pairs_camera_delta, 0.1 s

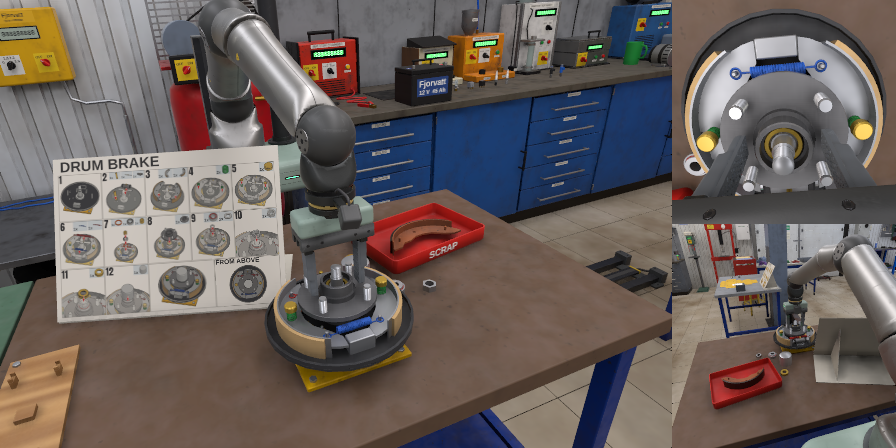R 1 85 661, 6 90 44, -93 22 -31, 65. Camera 487, -6 -89 -44

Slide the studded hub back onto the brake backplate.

position x=+0 y=+0 z=+0 rotation rx=+0.2 ry=+0.0 rz=+0.1 grip=+7
